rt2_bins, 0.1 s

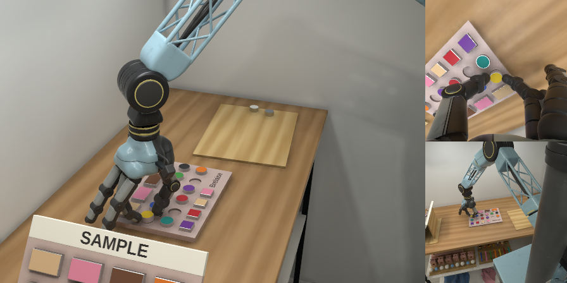R 786 200 38, 0 0 -100, 79 61 0, 24, tips 0 -24 176, 30 106 171, 0 22 178, -30 111 168. Camera 584 1146 694, 7 -89 -46, -100 -9 3

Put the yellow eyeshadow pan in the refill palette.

0 128 128 128 128 128 128 213 128 128 128 128 128 129 128 128 128 128 127 129
